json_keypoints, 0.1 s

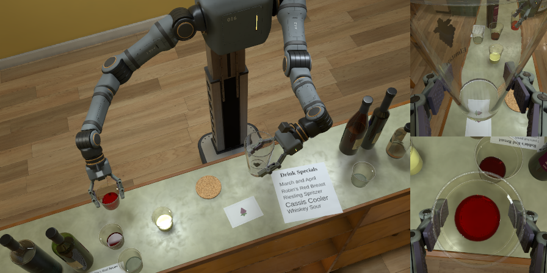R 548 -652 1202, 59 -1 -81, 9 -99 8, 76. L 683 -161 1393, 14 -92 -35, -99 -15 0, 70. Camera 1261 -418 2504, -54 10 -83, 30 95 -8
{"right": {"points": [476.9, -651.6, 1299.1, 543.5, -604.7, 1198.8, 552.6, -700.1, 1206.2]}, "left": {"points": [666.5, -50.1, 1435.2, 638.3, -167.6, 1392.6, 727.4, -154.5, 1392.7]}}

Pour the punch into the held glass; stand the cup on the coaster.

{"right": {"points": [498.8, -604.3, 1339.0, 561.2, -555.8, 1237.0, 579.9, -647.9, 1248.6]}, "left": {"points": [666.2, -49.8, 1436.0, 643.8, -166.6, 1393.5, 721.4, -155.1, 1393.6]}}
